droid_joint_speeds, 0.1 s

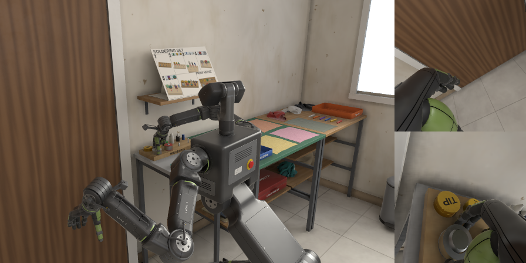R joints 102 23 -105 88 -117 82 -78, 591 -107 44, 6 5 -100, 85 -52 3, 52, tips 15 11 124, 24 77 126, 6 77 125, -11 42 56, -22 42 51. L joints -48 42 94 114 90 -98 -24, 156 569 64, 0 0 -100, -100 0 0, 96, tips 15 12 123, 21 -106 124, 4 -106 125, -13 -107 122, -28 -104 102. Torso joints 264. Base. Camera -716 1004 711, 63 -71 -31, -75 -67 0

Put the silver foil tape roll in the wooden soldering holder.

[0.00, 0.00, 0.00, 0.00, 0.00, 0.00, 0.00, 0.32, -0.001, -0.039, 0.000, 0.000, 0.065, 0.000, 0.000, 0.065, 0.000, 0.000, 0.000, 0.000, -0.004, -0.010, 0.011, 0.00, 0.00, 0.00, 0.00, 0.00, 0.00, 0.00, 0.00, 0.000, 0.000, 0.000, 0.000, 0.000, 0.000, 0.000, 0.000, 0.000, 0.000, 0.000, 0.000, 0.000, 0.000, 0.000, 0.000, 0.000, 0.000, 0.00]
